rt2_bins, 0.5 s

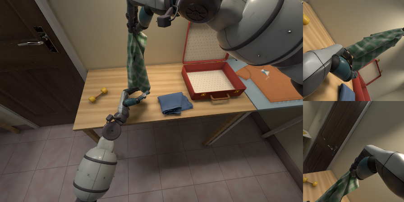R 678 7 396, 40 35 -85, 65 55 53, 0, tips 18 49 153, 29 60 154, 4 57 153. L 628 -17 114, 31 -94 16, -95 -31 1, 13, tips 22 -41 154, 30 -74 155, 6 -75 155. Base. Head -6 54. Camera 210 -8 599, 59 -6 -81, -10 -99 0

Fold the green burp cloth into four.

0 128 128 128 128 128 128 255 128 128 128 128 128 128 128 128 128 128 128 128 128 128 128 255 128 121 128 128 136 128 128 136 128 128 128 128 128 128
